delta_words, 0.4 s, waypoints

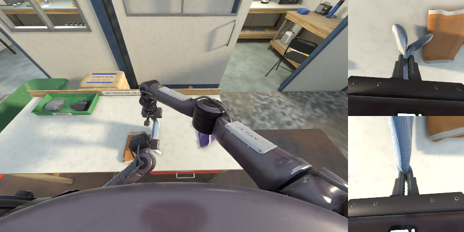R -122 623 417, 1 98 18, -100 0 5, 5. L -125 625 246, 2 94 34, -100 0 5, 8. Base. Head 0 54. Camera 1595, 0 81 58, 100 0 0

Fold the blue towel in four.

R right 2 near 1 tipaway 0 close 5 L right 1 near 1 tipaway 0 close 3 B500500500
